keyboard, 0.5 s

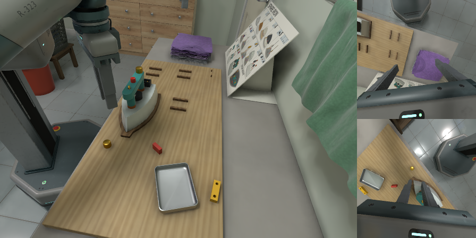R -153 300 386, 0 100 0, -55 0 84, 33. L 17 186 908, 0 100 0, -28 0 96, 128. Base. Camera 448, 4 68 73, 100 -6 0

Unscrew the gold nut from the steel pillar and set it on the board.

R> d25 r25 w74 e56
